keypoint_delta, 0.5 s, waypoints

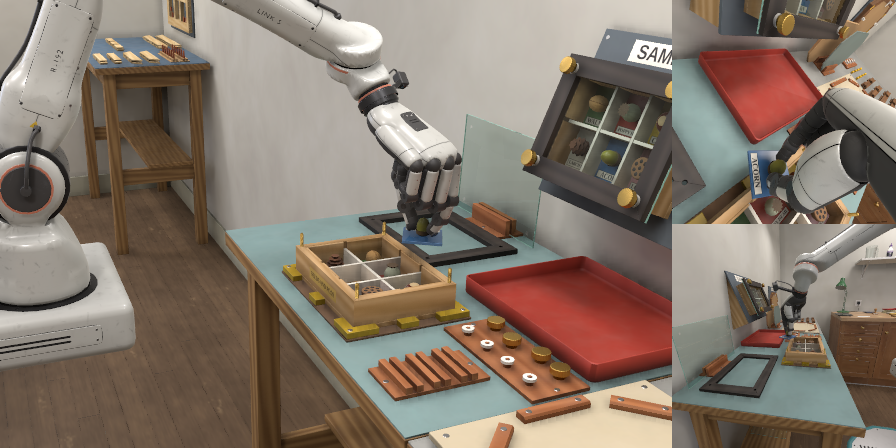R 144 441 1265, -1 100 0, 77 0 -64, 6, tips 22 47 176, 22 85 177, 10 64 89, -15 60 80, -31 59 72. Base. Camera 555, 0 33 94, 100 -1 0

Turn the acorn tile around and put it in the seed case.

R467500489500500482501500511t501507498i501494498m500500500r500500500l501500501 B500500500
